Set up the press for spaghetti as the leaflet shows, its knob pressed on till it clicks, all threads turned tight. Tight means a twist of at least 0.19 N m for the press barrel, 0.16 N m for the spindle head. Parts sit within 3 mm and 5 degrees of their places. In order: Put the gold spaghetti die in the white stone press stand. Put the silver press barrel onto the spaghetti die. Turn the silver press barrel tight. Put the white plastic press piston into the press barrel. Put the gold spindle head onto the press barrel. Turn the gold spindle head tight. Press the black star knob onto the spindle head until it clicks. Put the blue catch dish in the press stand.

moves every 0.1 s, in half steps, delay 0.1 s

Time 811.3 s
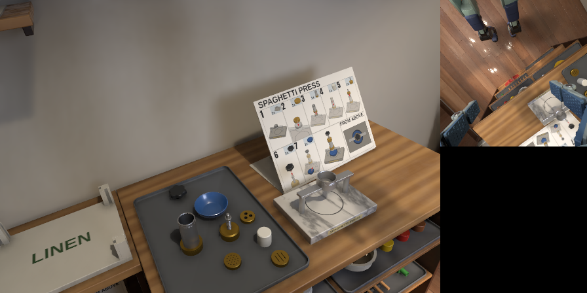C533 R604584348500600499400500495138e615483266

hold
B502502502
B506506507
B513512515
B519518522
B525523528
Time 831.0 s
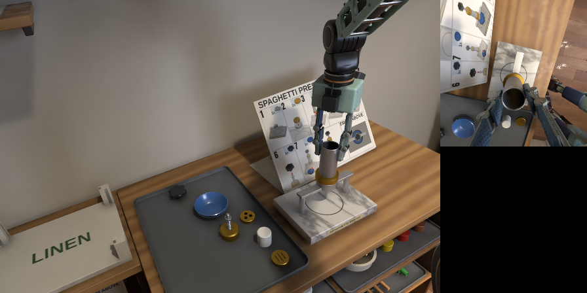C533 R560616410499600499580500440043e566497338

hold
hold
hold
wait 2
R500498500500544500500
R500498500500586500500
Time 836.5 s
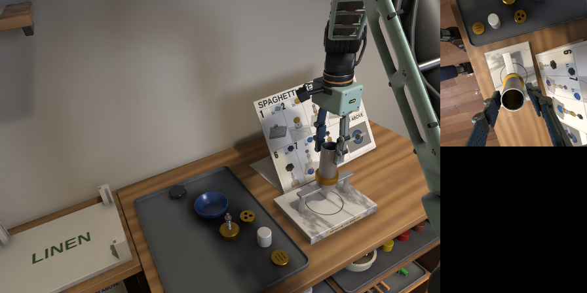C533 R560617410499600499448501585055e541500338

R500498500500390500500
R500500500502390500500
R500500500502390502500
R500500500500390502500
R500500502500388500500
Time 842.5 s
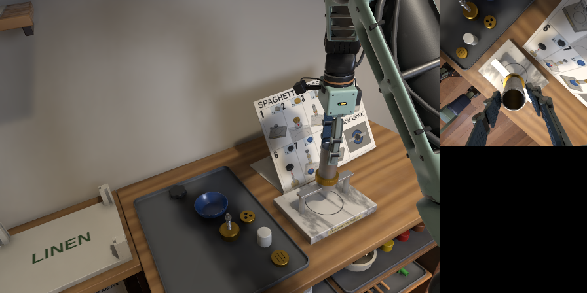C533 R560617410499600499487501599055e539501339

R500500500502388502500
R500500500502390502500
R500498500500390500500
R500498500500388500500
R500500500500388500500e522494499
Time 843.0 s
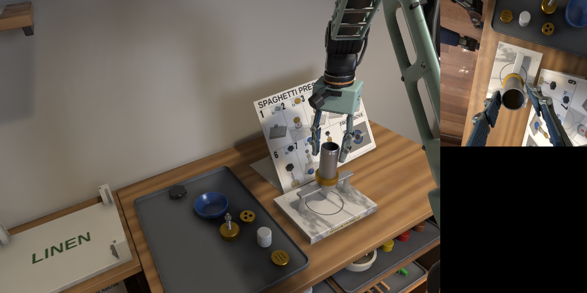C533 R560617410499600498408500539055e548499338

R502500500502388502500
R500500500502390502500
R500500500500390500500
R500500500500388500500
R500500500500388500500
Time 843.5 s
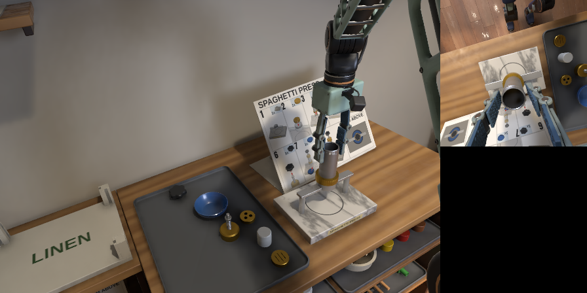C533 R560617410499600499421498439055e555497338

R502500500502392500500
R500500500502392502500
R500500500500390502500
R500500500500390500500
R500500500500406500500
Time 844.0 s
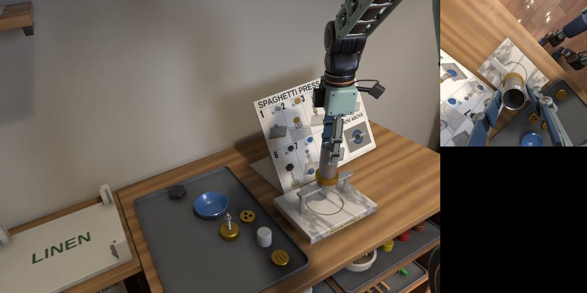C533 R560617410499600499501499400055e561497338

R500500500500448500500
hold
hold
R500500500500500500479
hold
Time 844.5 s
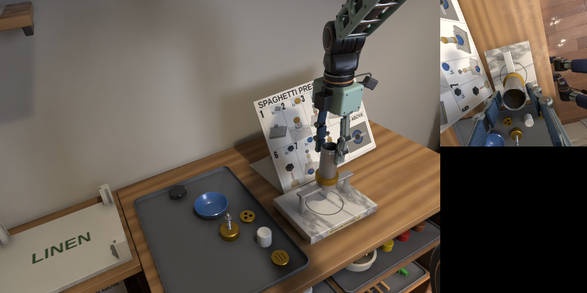C533 R560617410499600498544499410055e564497338

hold
hold
hold
hold
R500500500500518500500
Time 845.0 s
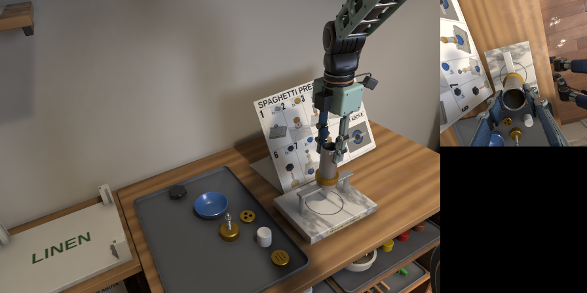C533 R560617410499600498544499410043e564497338

R500500500500562500500
R500500500500596500500
R498500500500610500500
R498500500500612500500
R498500502500610500500
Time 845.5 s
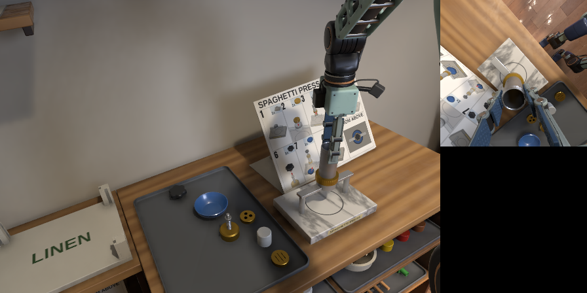C533 R560617410499600499485498401043e560497338

R498500502498610500500e466504502
R498500502498610500500
R498500502498612500500
R498500500498612500500
R498500500498612500500
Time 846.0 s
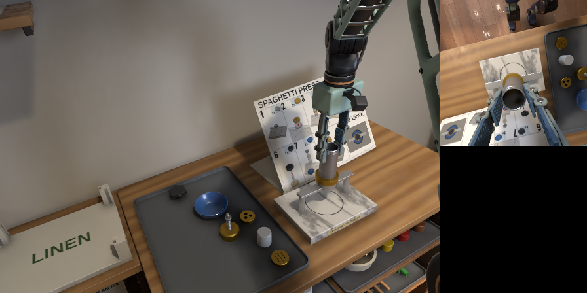C533 R560617410499600499407498463043e552498338

R498500500498612500500
R498500500498612500500
R498500500498610498500
R498500500498612498500
R498500500498610498500
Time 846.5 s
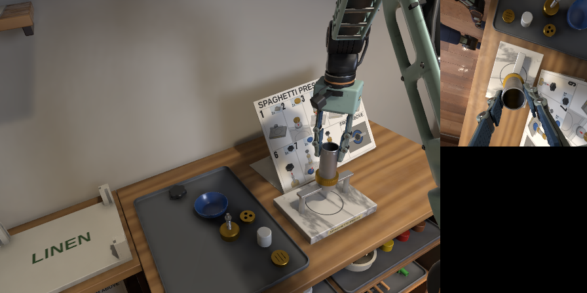C533 R560617410498600499429500571043e543500338

R498500500498608498500
R498500500498610498500e460516506
R498500500498610500500
R498500500496612500500
R498500500496610500500
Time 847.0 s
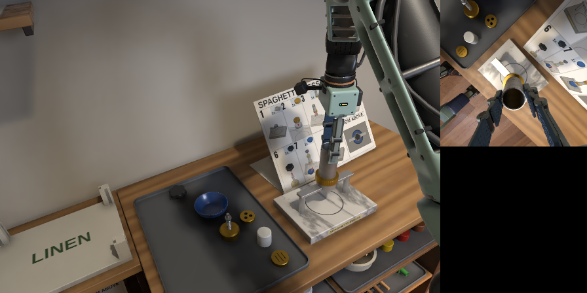C533 R560617410499600500526501597043e533503339

R498500500496610500500
R498500500498592500500
R498500500498548500500
R498500498498514500500
hold
